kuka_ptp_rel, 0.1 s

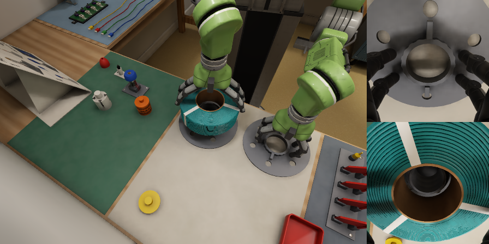R joints -14 -36 83 70 115 154 32, 414 -111 109, 2 1 -100, -12 99 1, 126, tips 19 -91 134, 18 92 135, -18 92 135, -18 -93 134. L joints -13 -23 63 67 129 136 39, 444 110 24, 0 0 -100, 23 97 0, 78, tips 18 46 147, 18 -48 147, -18 -48 147, -18 48 147. Torso joints 758. Base. Camera 771 -59 576, -49 -20 -85, -29 96 -5

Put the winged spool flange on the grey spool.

R: PTP_REL {A1 0.04, A2 0.36, A3 -1.66, A4 0.40, A5 1.83, A6 -2.19, A7 1.78}
L: PTP_REL {A1 0.01, A2 0.03, A3 0.03, A4 -0.07, A5 0.01, A6 -0.02, A7 0.01}
L: GRIP(74.8)
